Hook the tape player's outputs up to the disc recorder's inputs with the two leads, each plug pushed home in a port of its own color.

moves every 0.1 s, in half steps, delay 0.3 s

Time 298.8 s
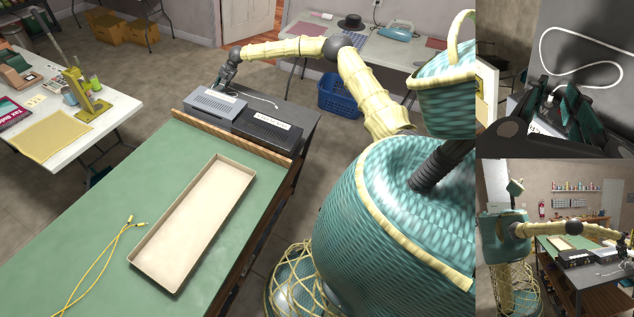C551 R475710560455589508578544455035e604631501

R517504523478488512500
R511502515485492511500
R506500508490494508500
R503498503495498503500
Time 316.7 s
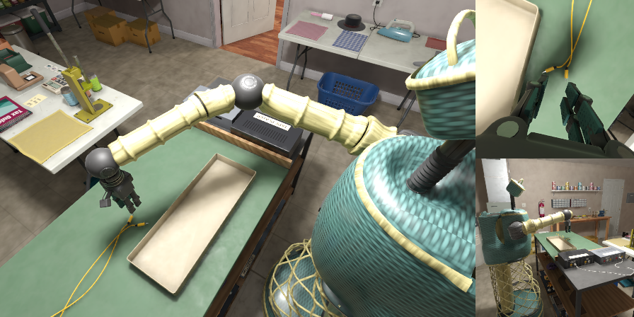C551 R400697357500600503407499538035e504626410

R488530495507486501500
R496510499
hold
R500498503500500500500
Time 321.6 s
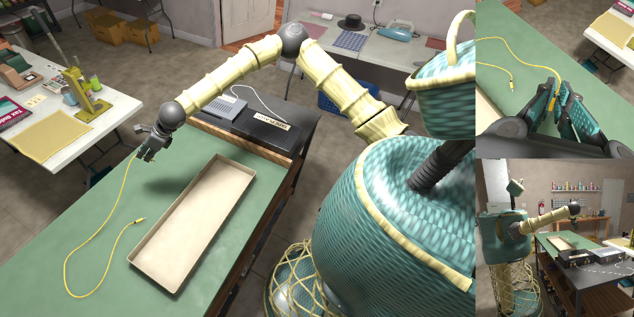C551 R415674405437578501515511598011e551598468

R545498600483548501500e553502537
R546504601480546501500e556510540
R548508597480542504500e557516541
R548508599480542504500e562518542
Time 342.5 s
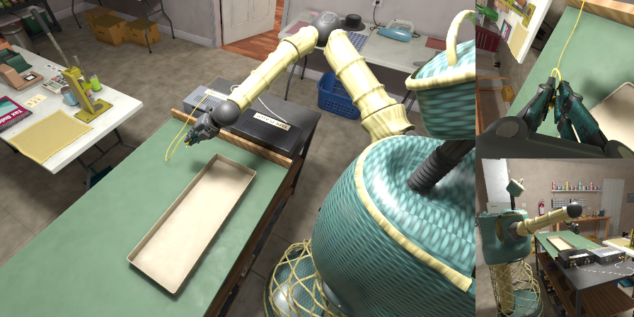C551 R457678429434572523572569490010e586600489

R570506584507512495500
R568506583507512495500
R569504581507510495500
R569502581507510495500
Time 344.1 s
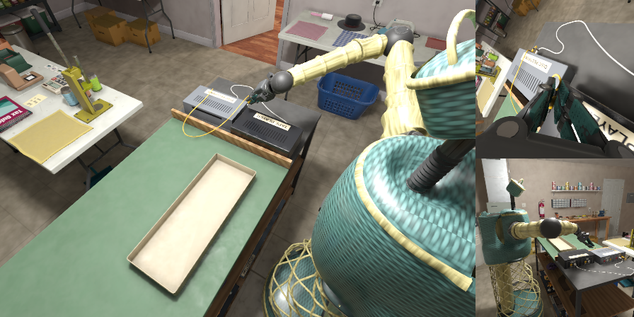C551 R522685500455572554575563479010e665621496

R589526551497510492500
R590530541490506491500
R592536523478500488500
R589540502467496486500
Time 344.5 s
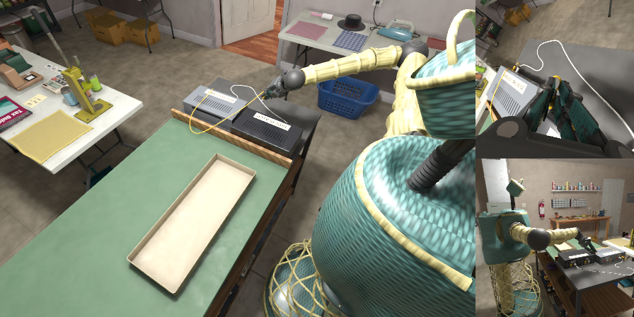C551 R542689514463572558576560474010e684633490

R574542481455492487500
R558540463446490489500
R544536448443490492500
R535530443442490493500
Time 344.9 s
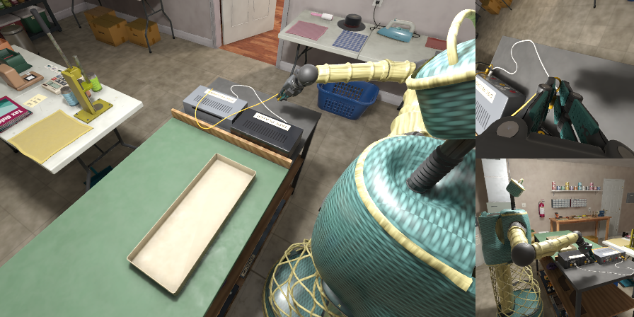C551 R562698518469585542581547464010e700649482

R529528440440494495500
R525528442440496497500
R525528445443498497500
R523524451448502499500
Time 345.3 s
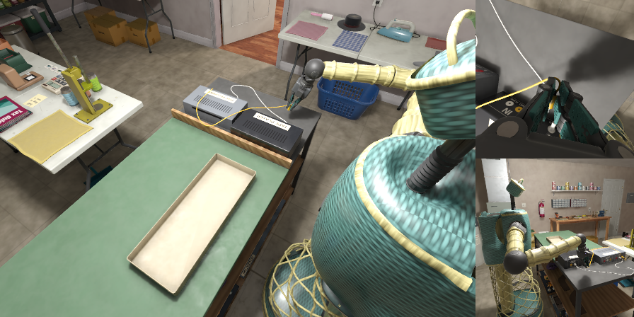C551 R572706507473596500586525455010e704654478

R515516462460502499500
R510510474474502499500
R502504486487502499500
R500500494
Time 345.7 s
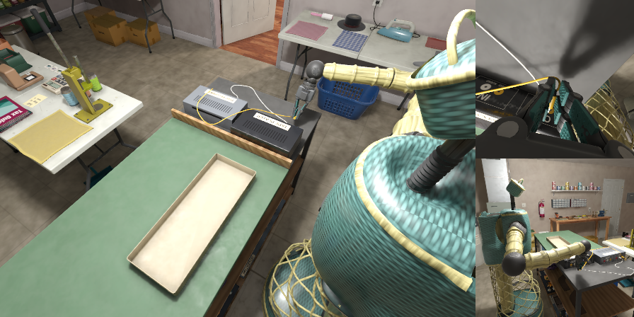C551 R577712496473589462586505450010e706656477

hold
hold
R497500497505500497500
R495502493511500494500
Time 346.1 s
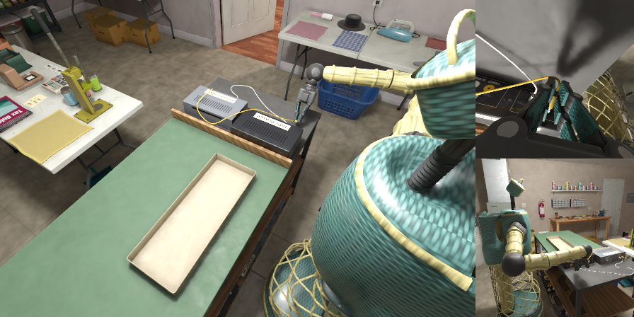C551 R578713493473585455586500449010e706656477

R491504489519500488500
R489506485527500484500
R488506484532500483500
R489506482533502481500
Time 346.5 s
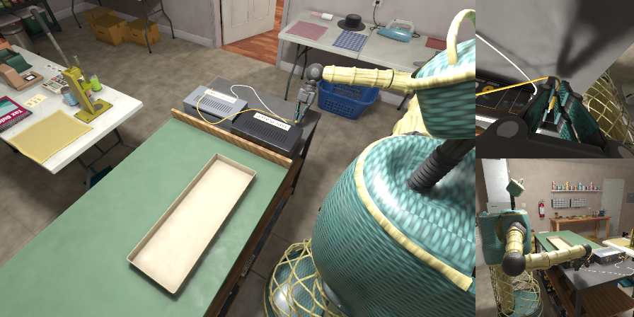C551 R577714493476588460586500449010e705654478

R489504482532502480500
R488504484532500480500
R488506484527500484500
R488504484521502489500
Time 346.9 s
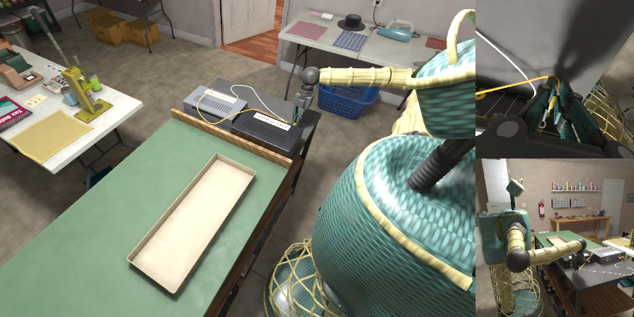C551 R575715489489598482585501448010e699648482

R488500481
R488500478501500499500
R489500482
R491498486
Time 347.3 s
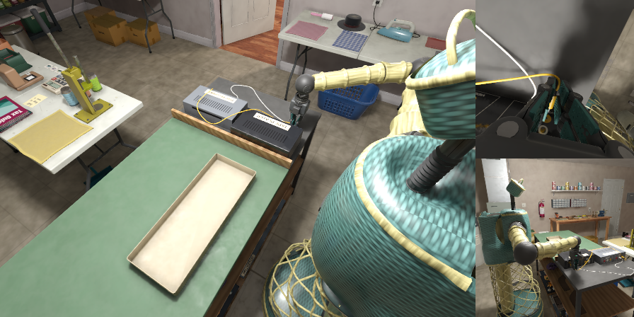C551 R572716486499600501585501447010e691641487

hold
R497500495500500500500
hold
hold
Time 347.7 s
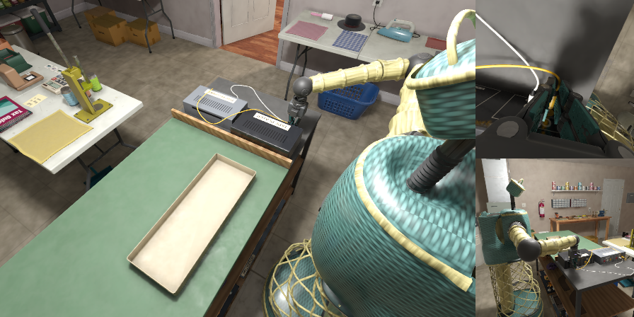C551 R570717483500600501585501447010e689639488

R495500493
R491500486
R491502484
R491504484
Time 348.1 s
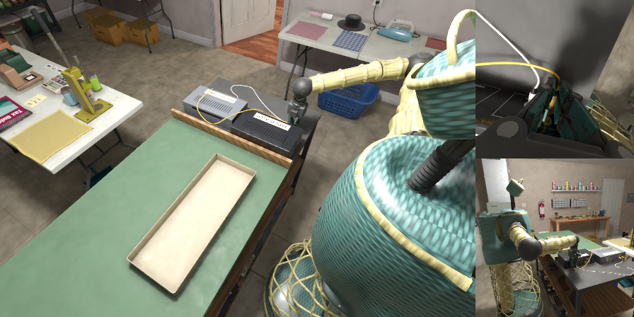C551 R570717482500600501585501448010e688639489

R492506488
hold
hold
R497502495
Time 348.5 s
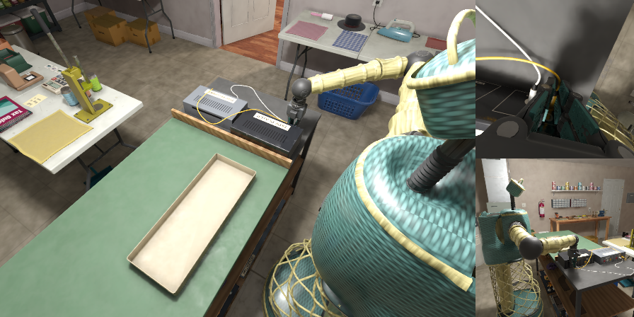C551 R569717480500600501585501447010e687637489

R499500499
R499498499
R499498499
R500500500
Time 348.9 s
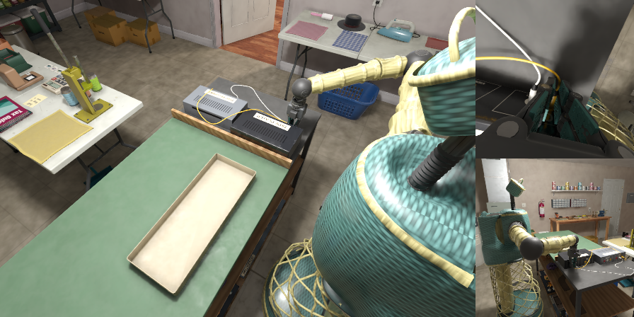C551 R569717480499600500585501447010e686637490

hold
R500500500499500501512
hold
hold
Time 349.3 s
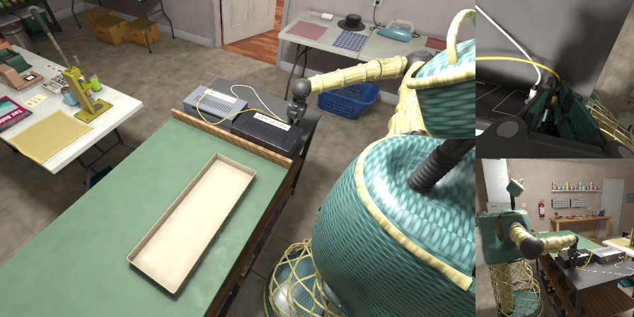C551 R569717480500600501585501448010e687638489

hold
R500496500
R503484503
R506472508500500500513
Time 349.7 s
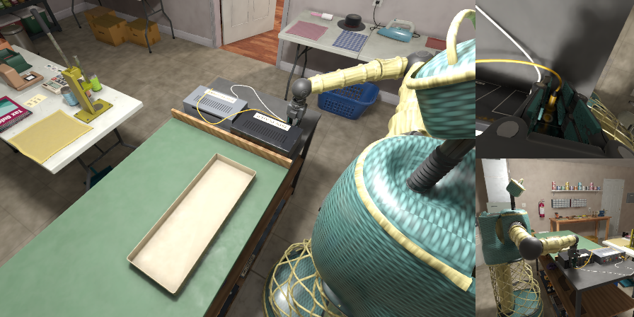C551 R569717481500600501585501448022e687638489

R514460521493500505500
R520452534485500508500
R526454545478500513500
R533458554473500516500
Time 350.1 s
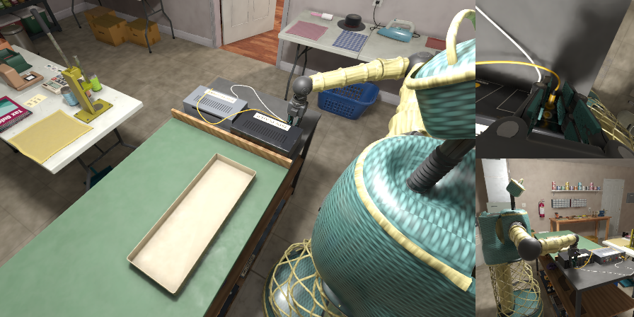C551 R570712482499600500585501448029e692641487

R536462556470500519500
R534462555470500519500
R531464552473500516500
R531466547475500513500e518512486
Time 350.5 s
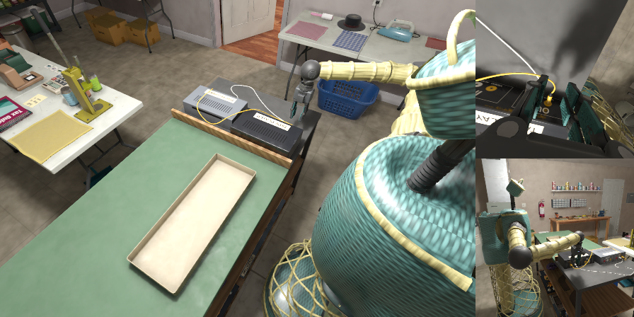C551 R577702493488598482585500448035e703652480

R523474534482500511500
R514484521489500506500
R505492507
hold
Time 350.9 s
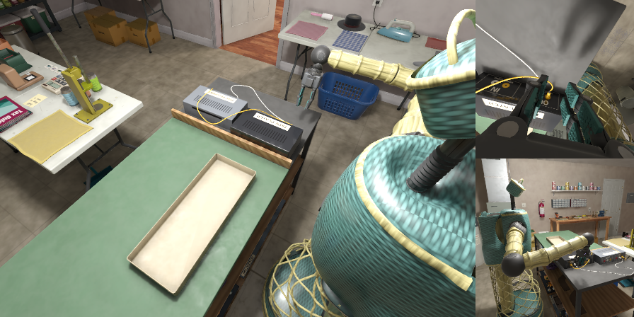C551 R584695504476590462585500448035e707657476

R496498496500500500500
hold
hold
hold
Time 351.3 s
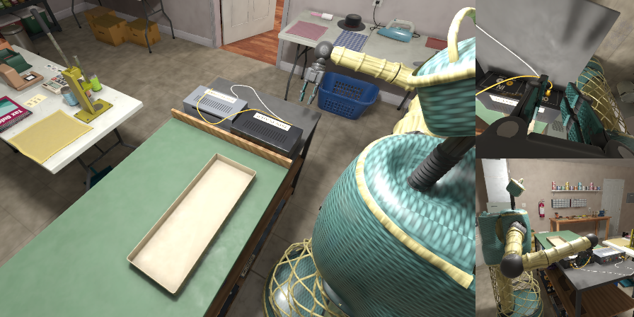C551 R586693506475588459585500448035e707656476

hold
R496500496
R496500496
hold
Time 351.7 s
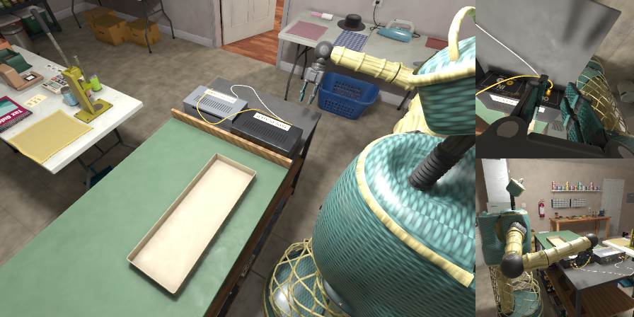C551 R585693506475588459585500448035e707656477

hold
hold
hold
hold
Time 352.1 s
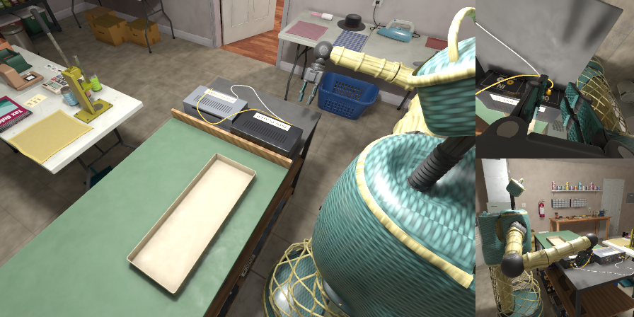C551 R585693506475588459585500448035e706656477

hold
hold
hold
hold
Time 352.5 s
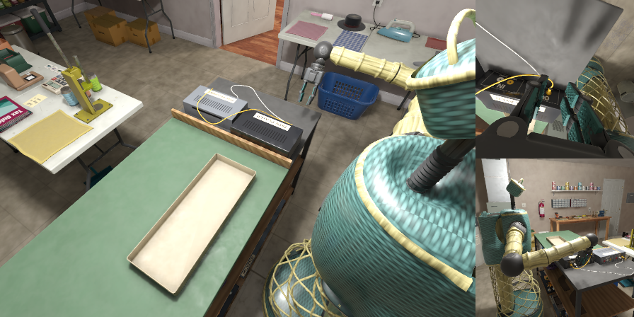C551 R585693506475588459585500448035e707656477

hold
hold
hold
hold
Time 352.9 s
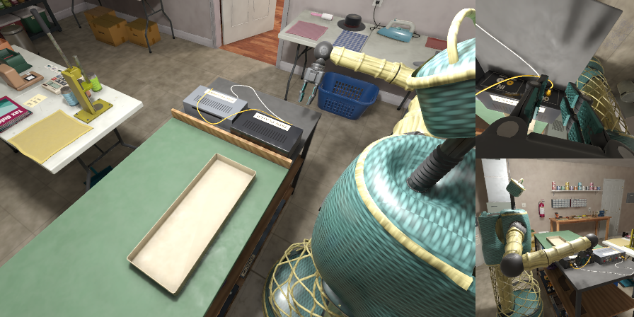C551 R585693506475588459585500448035e707656477

hold
hold
hold
hold
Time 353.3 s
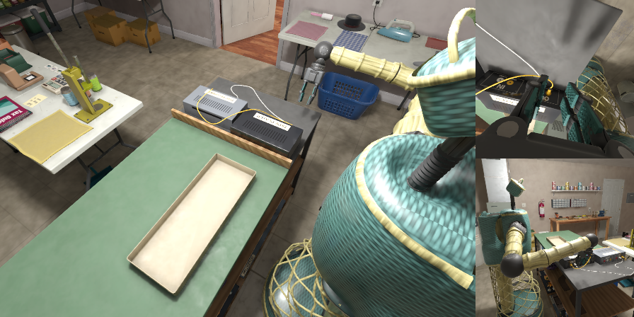C551 R585693506475588459585500448035e707656477

hold
hold
hold
hold
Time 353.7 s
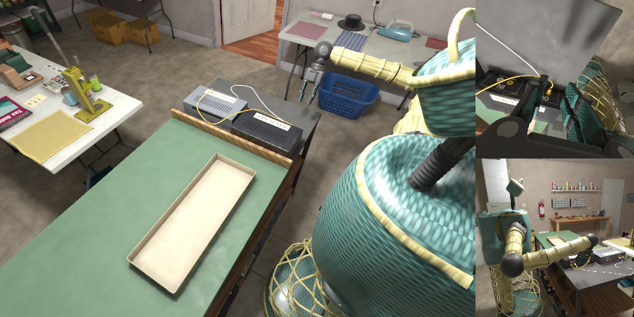C551 R585693506475588459585500448035e707656477

done
